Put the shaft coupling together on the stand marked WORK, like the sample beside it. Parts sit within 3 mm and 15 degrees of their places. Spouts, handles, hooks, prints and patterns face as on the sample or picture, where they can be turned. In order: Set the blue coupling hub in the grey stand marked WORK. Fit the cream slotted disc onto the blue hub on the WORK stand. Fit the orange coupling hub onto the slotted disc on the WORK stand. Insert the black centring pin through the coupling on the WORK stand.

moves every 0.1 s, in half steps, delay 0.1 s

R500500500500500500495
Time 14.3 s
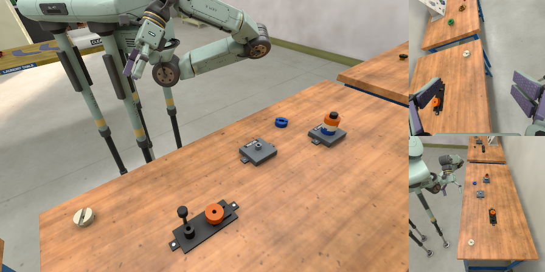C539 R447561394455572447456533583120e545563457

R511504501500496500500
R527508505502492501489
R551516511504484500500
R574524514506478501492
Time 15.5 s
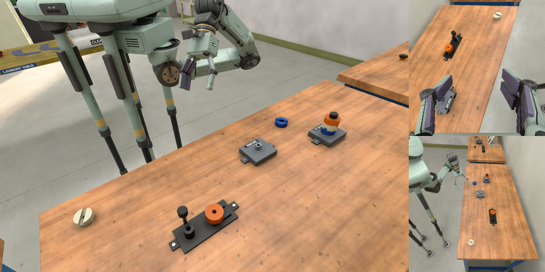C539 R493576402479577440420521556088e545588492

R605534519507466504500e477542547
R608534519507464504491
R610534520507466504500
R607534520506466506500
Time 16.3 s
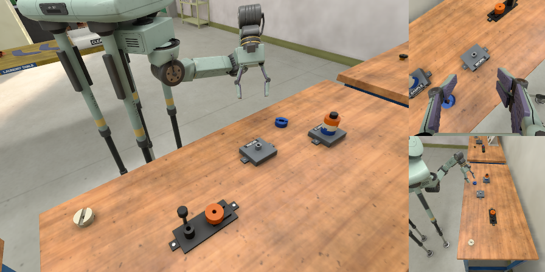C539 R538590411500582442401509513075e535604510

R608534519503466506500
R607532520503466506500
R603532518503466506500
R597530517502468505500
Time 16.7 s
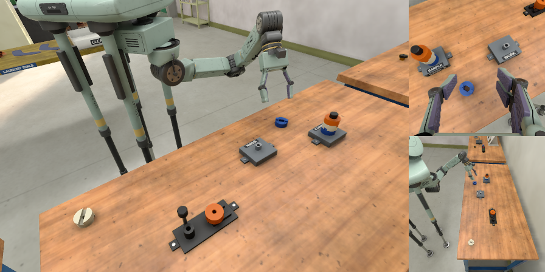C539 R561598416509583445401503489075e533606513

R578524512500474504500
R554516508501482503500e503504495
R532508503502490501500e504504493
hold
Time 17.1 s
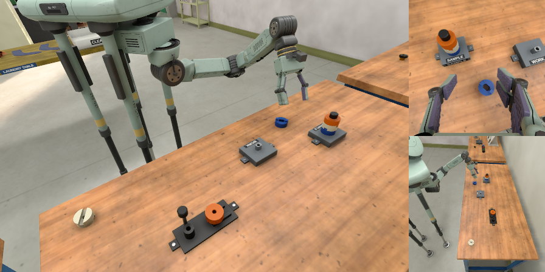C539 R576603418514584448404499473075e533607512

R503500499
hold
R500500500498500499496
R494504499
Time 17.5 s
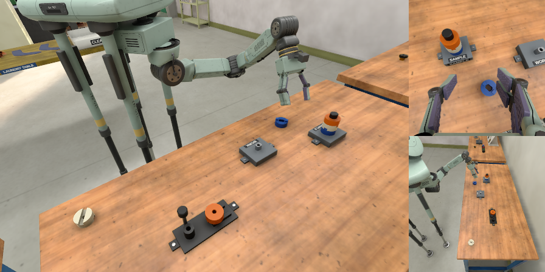C539 R576603418515584448404500472075e533608512

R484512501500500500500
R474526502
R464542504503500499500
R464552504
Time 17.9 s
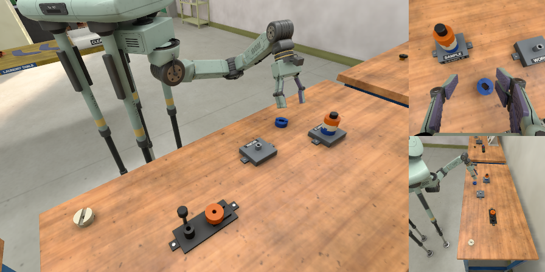C539 R572607419515584448404500472071e532610514

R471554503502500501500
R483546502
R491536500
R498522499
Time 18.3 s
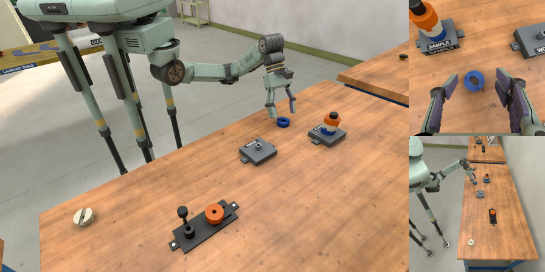C539 R567618419515585449404500472071e526619516

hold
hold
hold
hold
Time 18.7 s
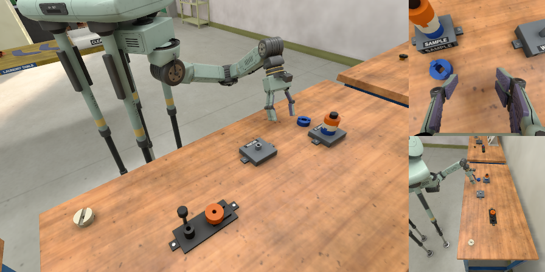C539 R567619419515585449404500472071e526620516

R502500501
R510500503500496500500
R520500506500490500500
R534500509498482499500
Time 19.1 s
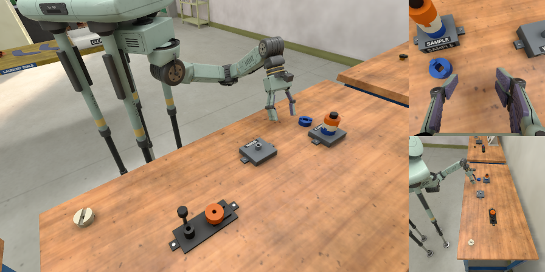C539 R569619420517585449405500469071e526620516

R546500511498476499500
R556500514498472499500
R561500512498468499500
R558500501498472499500
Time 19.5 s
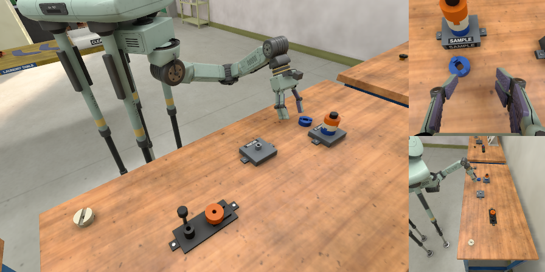C539 R580619422527584453413500451071e526618516

R549500489498482499500
R535500480500490500500
R522500480501496498500
R509500487
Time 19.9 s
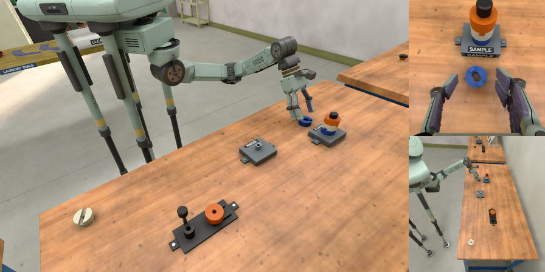C539 R588619419531584455418499443071e529616513

R503500495
hold
hold
R500508500
R502514501500500500494
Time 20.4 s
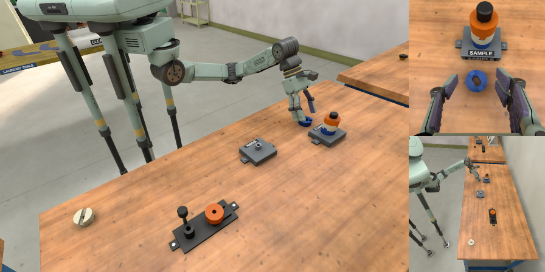C539 R588619418531584455418500443071e530616512

R502518501e495518497
R500516500500500500484
R500510500
R500504500500500500460
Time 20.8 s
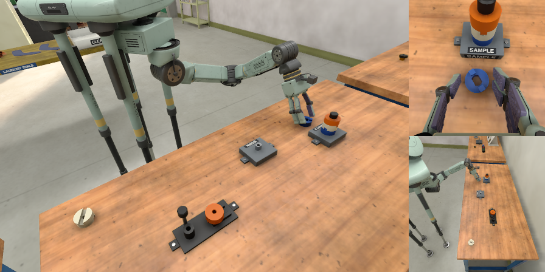C539 R589623418531584455418500443055e529619512

R500502500500500500460
R500502500500500500460
R500502500500500500460
R500502500500500500490
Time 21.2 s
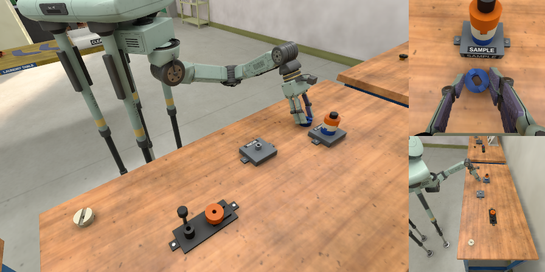C539 R589623418531584455418500443046e529619512

R500502500500500500490
R500502500500500500490
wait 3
R500492500500498500500
R498482499500494500500
R494472494500484500500
R487470491500474500500
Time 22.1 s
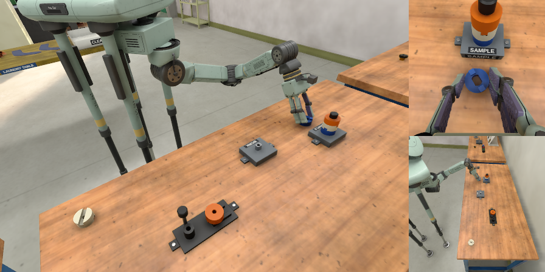C539 R588621418533584456420500440046e531617511

R474468481500468500500
R459470471500464500500
R441472457500464500500
R430474449500464500500e535438469
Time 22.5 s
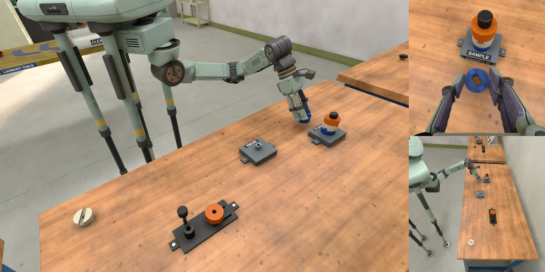C539 R582615413542584466437500423046e535611506

R422478443500468500500e537400472
R415482442500470500500e536376467
R415486439499472502500e531368451
R415486439499474502500e524366438
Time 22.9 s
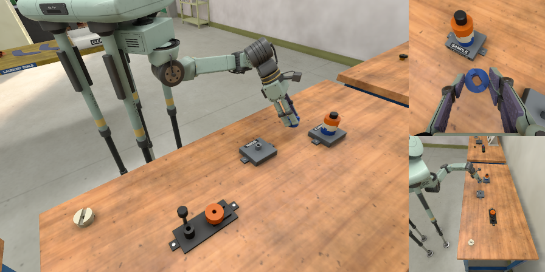C539 R565611401550584476456501410046e543587498

R415488439499474502500e514368417
R416492440497472501500e506384404
R420494442498466499500e501400387
R429498451500464500500e498438384
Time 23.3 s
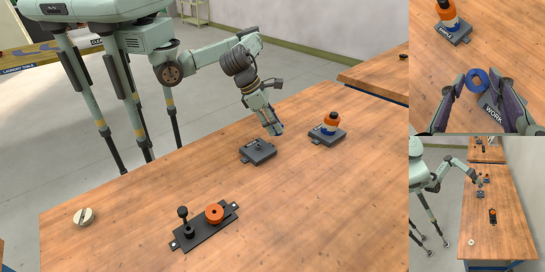C539 R547609388554583487476500403046e545562478

R447500463499468502500e497472403
R464504474499472502500
R478506486500480500500
R488508493500488500500
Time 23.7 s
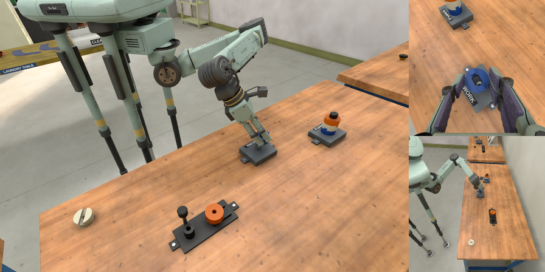C539 R537610381555584499498500400046e544558461

R496506498498494499500
hold
R500498500500500500500
hold
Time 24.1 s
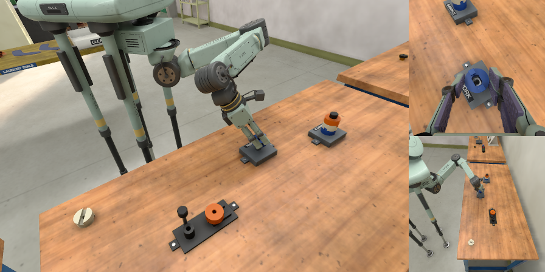C539 R536611380555583501502500400046e544558460

hold
R498502499
R496506498
R496506498
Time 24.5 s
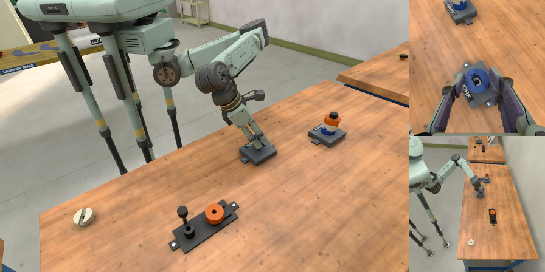C539 R536611380555584501502500400046e544558460

R498504499
R499506502
R499510502
R500514500e500498500
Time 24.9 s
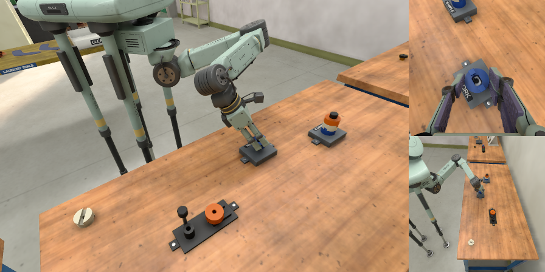C539 R535613380555584501502500400046e544559459

R500518500e497490501
R500518500e496484503
R499514502e495484502
Re496488503
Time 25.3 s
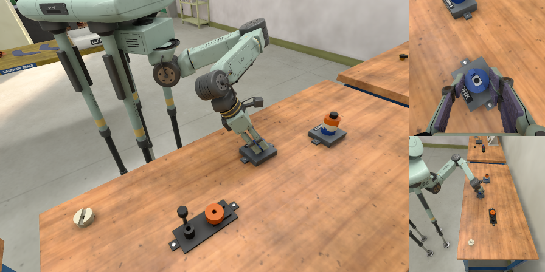C539 R535617380555584501502500400046e544557459

hold
R500500500
hold
R500500500500500500513
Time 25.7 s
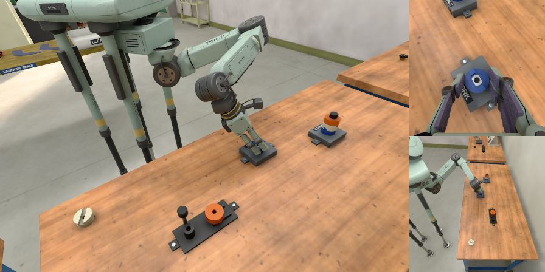C539 R535617380555583501502500400046e543556459

hold
hold
hold
hold
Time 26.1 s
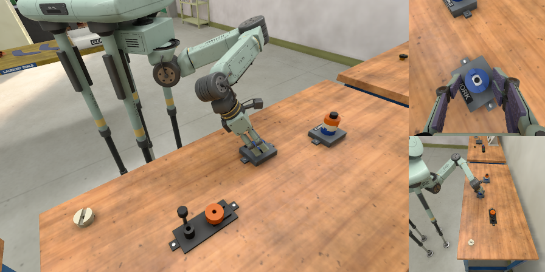C539 R535617380555583501502500400059e543556459

hold
R500484500500500500506
R498466499500502500511
R493456496500512500500
R483460493500522500500
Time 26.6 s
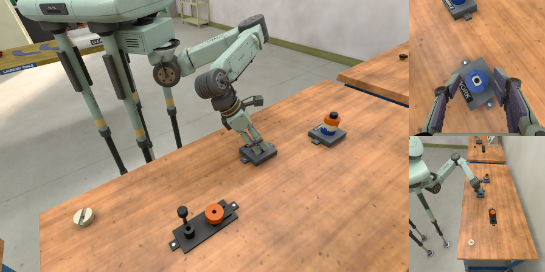C539 R535613380555583500500500400069e543554461

R457468482500530500500
R432478471500534500500
R409486463500534500500
R400494458500530500500
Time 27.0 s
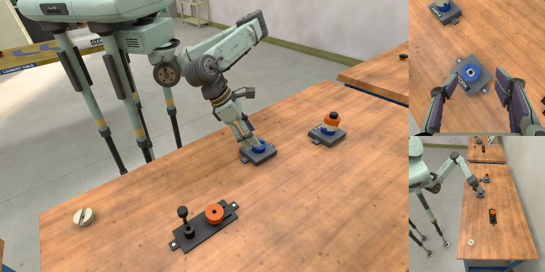C539 R524606376554583488478500402070e541551457

R394500457500526500500
R394502457500524500500
R397504459500528500500
R395506458499532502500
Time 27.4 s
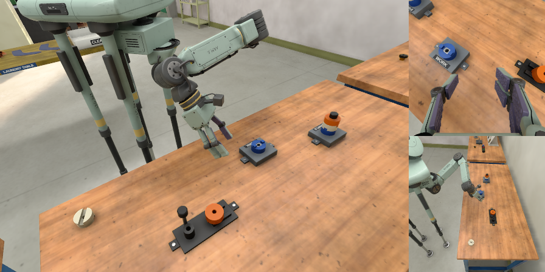C539 R502606367551583478460500408070e536548440

R394506457501534503500
R394504457502534501500
R395504458500532500500e462504423
R395504458499534502500
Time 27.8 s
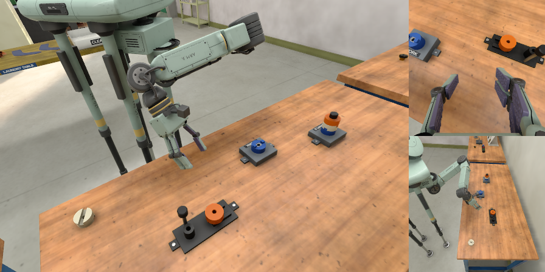C539 R479607358544583467438501421070e528548423

R397506459499534502500e458512430
R395504458499534502500e457536423
R394504457499534502500e454540424
R397506459500532500500e449524434
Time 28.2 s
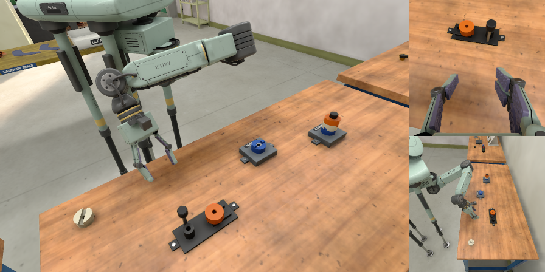C539 R457608349534584457421500438070e519553407

R393506459498534499500
R393506459497534501500
R395504458499534502500
R395504458499534502500
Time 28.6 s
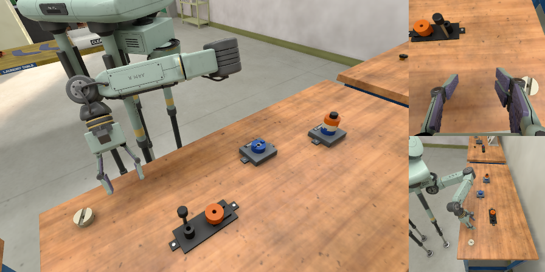C539 R434609340523583450409500459070e505555395

R405504461499530502500
R414504466499528502500
R436504475499522502500
R457502484499516502500
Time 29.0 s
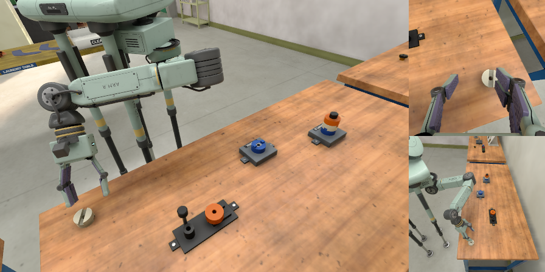C539 R415610332511584446402500480070e494557388

R480500491
hold
hold
hold
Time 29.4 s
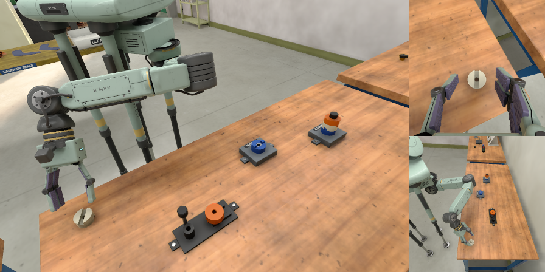C539 R411611331508584446401500484070e493558387

R502512496
R502528492
R500542491
R499546493498500499495
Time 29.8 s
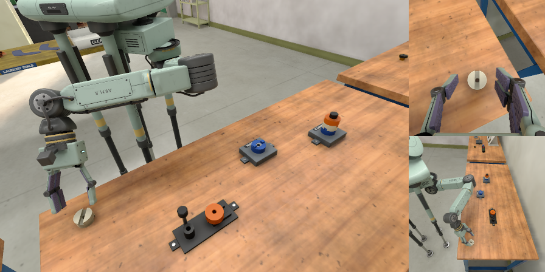C539 R411614330508584446401500484070e493560387

R499542497
R500532500500500500486
R500518500
R500508500500500500460
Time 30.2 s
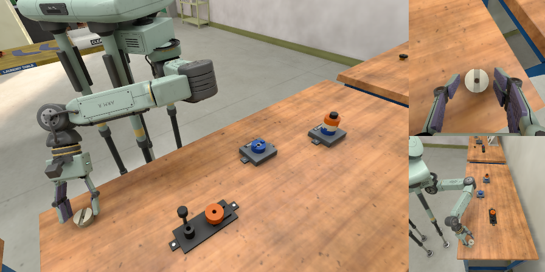C539 R411622329509583445401500484058e493564385

R500502500500500500460
R500502500500500500460
R500502500500500500460
R500502500500500500490
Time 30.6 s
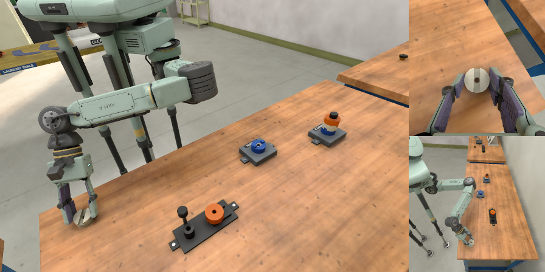C539 R411623329509583445401500484046e493564385

R500502500500500500490
R500502500500500500490
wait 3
R504486502500498500500
R512470504500496500500
R534458513500492500500
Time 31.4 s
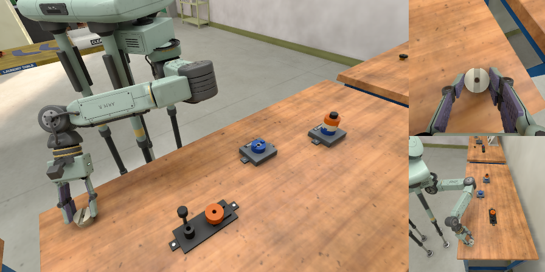C539 R412620330509583445401500483046e493562386

R559460525500490500500
R582468534500490500500
R593478538500490500500
R598486541501492498500
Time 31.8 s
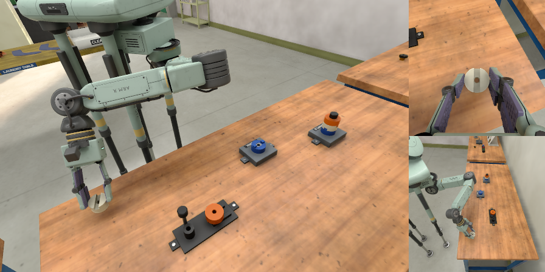C539 R427613336513583446403499476046e506558395

R601488540501492498500
R600492542503492499500
R598494541503492499500
R600494542500492500500
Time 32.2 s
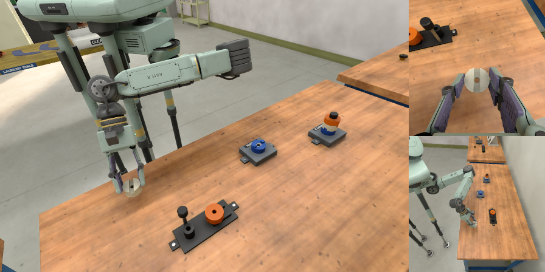C539 R448611345516583447404500471046e523557410

R600494542500490500500
R600494542501490498500
R600494542501490498500e557518593
R598492541500490500500
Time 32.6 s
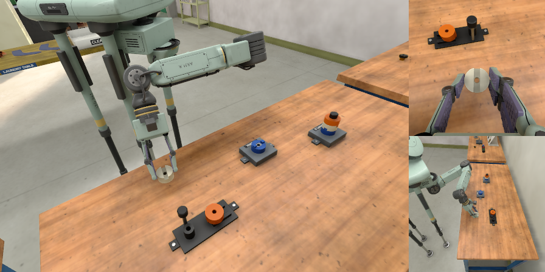C539 R469610354519583448406500465046e537560429

R601494540500490500500
R599494539501492498500
R600494542501492498500
R602494543500490500500
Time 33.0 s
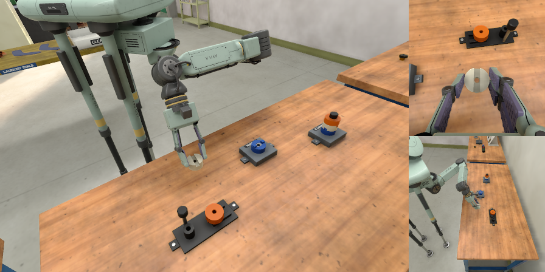C539 R488609361522583449408500460046e544563446

R598494541500490500500
R597494540501492498500
R598494541501494498500
R600496542500494500500
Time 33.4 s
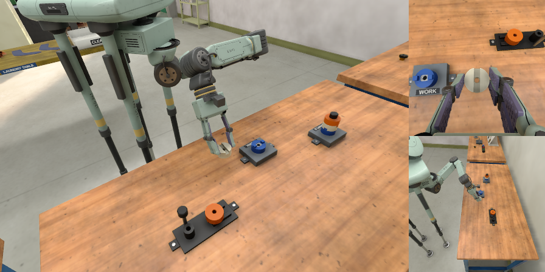C539 R512607371526583451411500454046e547571475

R598498541500492500500
R590502539500490500500
R577506534501490498500
R558512524501492498500
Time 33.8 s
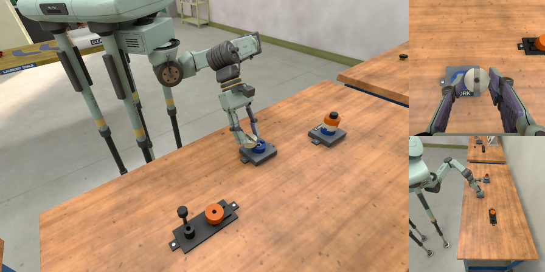C539 R531608380528583452414500449046e545576491

R534514513500494500500
R515508506
hold
hold
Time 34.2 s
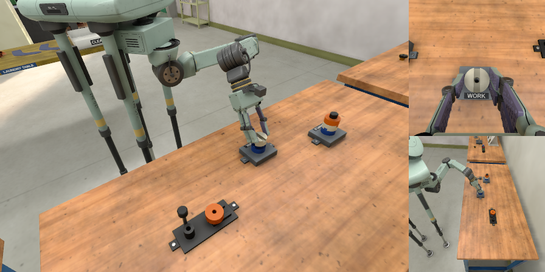C539 R536609381530583453416500446046e544578494

hold
R500504500
R500508500
R500510500
R500510500
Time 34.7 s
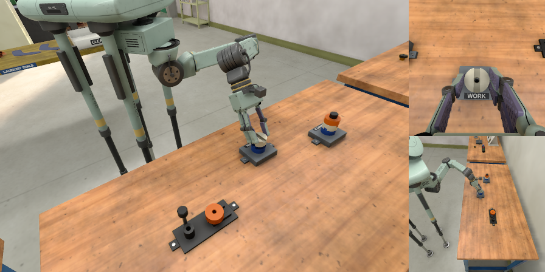C539 R536611381530583453416500446046e544579494

R500510500
R500510500
hold
hold
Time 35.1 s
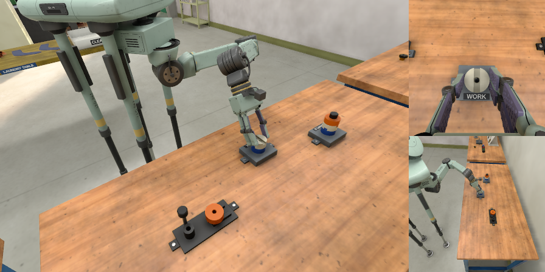C539 R536613381530583453416500446046e544580495

R500502500500500500514
hold
hold
hold
